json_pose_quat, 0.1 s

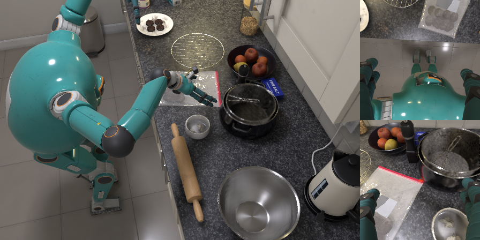R 567 -209 1071, 74 19 -65, 23 -97 -4, 126, tips 0 -75 146, 12 73 147, -12 73 147. L 365 71 1284, 0 0 -100, 0 -100 0, 126, tips 0 75 145, 12 -74 147, -12 -74 147. Camera 266 -1064 2038, 15 60 -79, 97 -24 0
{"right": {"position": [0.567, -0.209, 1.071], "rotation": [0.064, -0.903, -0.095, -0.414], "gripper": 0.126, "thumb": [0.000, -0.075, 0.146], "index": [0.012, 0.073, 0.147], "middle": [-0.012, 0.073, 0.147]}, "left": {"position": [0.365, 0.071, 1.284], "rotation": [0.001, 1.000, 0.000, 0.001], "gripper": 0.126, "thumb": [0.000, 0.075, 0.145], "index": [0.012, -0.074, 0.147], "middle": [-0.012, -0.074, 0.147]}}

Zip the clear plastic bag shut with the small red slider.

{"right": {"position": [0.567, -0.207, 1.068], "rotation": [0.064, -0.903, -0.094, -0.414], "gripper": 0.110, "thumb": [0.000, -0.063, 0.146], "index": [0.012, 0.061, 0.147], "middle": [-0.012, 0.061, 0.147]}, "left": {"position": [0.375, 0.068, 1.274], "rotation": [0.016, 1.000, -0.013, 0.010], "gripper": 0.110, "thumb": [0.000, 0.063, 0.145], "index": [0.012, -0.062, 0.147], "middle": [-0.012, -0.062, 0.147]}}
